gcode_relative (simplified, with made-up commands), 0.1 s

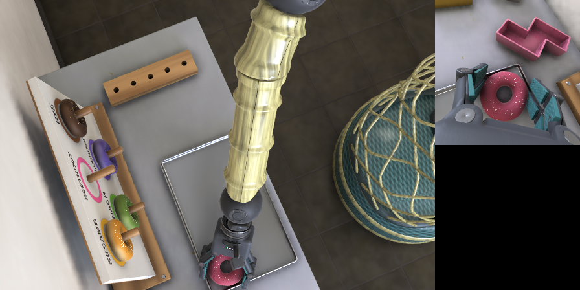R 804 180 29, 30 49 -81, 85 -53 -1, 84. Camera 843 234 1428, -8 -24 -97, -95 32 0

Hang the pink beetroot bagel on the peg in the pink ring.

G91 G1 X0.0 Y0.0 Z7.0 A0.0 B0.0 C0.0 S80.5
